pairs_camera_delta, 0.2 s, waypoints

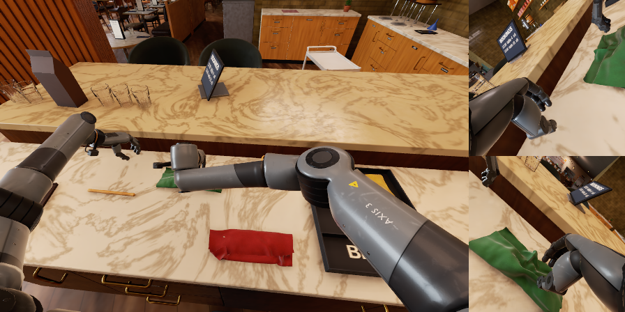R -154 60 729, 1 69 72, -1 -72 69, 30, tips 17 24 123, 26 70 125, 6 70 124, -15 70 121. L -440 -8 801, 6 64 77, -63 62 -47, 28, tips 17 -25 123, 26 -69 125, 6 -69 125, -15 -69 121. Base. Head 6 46. Camera 645, 0 -70 -72

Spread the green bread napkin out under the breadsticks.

R: position x=+22 y=-7 z=+4 rotation rx=+0.0 ry=+0.4 rz=+0.3 grip=+1 thumb thumb_x=+0 thumb_y=+0 thumb_z=+0 index index_x=+0 index_y=+0 index_z=+0 middle middle_x=+0 middle_y=+0 middle_z=+0 ring ring_x=+0 ring_y=+0 ring_z=+0 | L: position x=+0 y=+0 z=+0 thumb thumb_x=+0 thumb_y=+0 thumb_z=+0 index index_x=+0 index_y=+0 index_z=+0 middle middle_x=+0 middle_y=+0 middle_z=+0 ring ring_x=+0 ring_y=+0 ring_z=+0 | base forward=+0 left=+0 turn_left=+0.0
